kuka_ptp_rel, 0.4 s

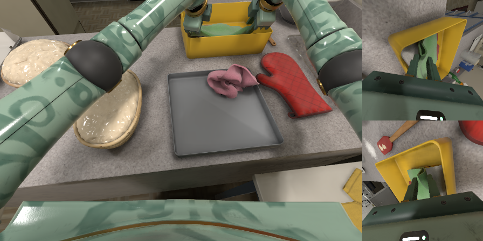R joints 81 19 -42 49 67 -91 -48, 754 -263 89, 52 1 -86, -86 -2 -52, 24. L joints 85 -11 -52 43 57 -83 -39, 715 -61 108, 59 -19 -79, 75 -23 61, 21. Torso joints 298. Base. Head 0 60. Camera 149 0 416, 50 0 -87, 0 -100 0

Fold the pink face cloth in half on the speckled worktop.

R: PTP_REL {A1 0.58, A2 2.13, A3 1.28, A4 6.25, A5 2.70, A6 -6.22, A7 4.28}
L: PTP_REL {A1 1.37, A2 2.35, A3 -1.28, A4 6.60, A5 2.81, A6 -4.27, A7 4.61}
L: GRIP(25.5)
